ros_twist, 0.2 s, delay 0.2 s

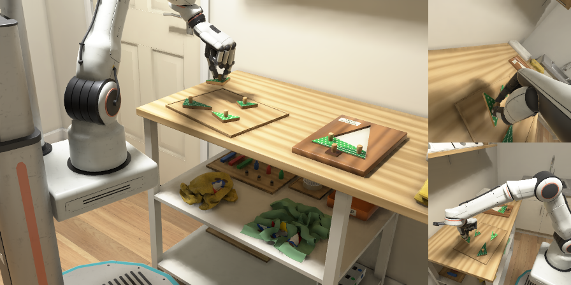R 638 201 103, 0 0 -100, 52 -86 0, 1, tips 22 50 177, 22 82 179, 9 64 89, -14 60 79, -31 59 72. Camera -398 -1090 639, 55 71 -44, 79 -61 1

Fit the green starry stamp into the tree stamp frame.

twist: {linear: {x: 0.080, y: -0.253, z: 0.000}, angular: {x: -0.01, y: -0.02, z: 0.03}}
gripper: {position: 0.000}
thumb: {thumb_x: 0.000, thumb_y: 0.000, thumb_z: 0.000}
index: {index_x: 0.000, index_y: 0.000, index_z: 0.000}
middle: {middle_x: 0.000, middle_y: 0.000, middle_z: 0.000}
ring: {ring_x: 0.000, ring_y: 0.000, ring_z: 0.000}
little: {little_x: 0.000, little_y: 0.000, little_z: 0.000}
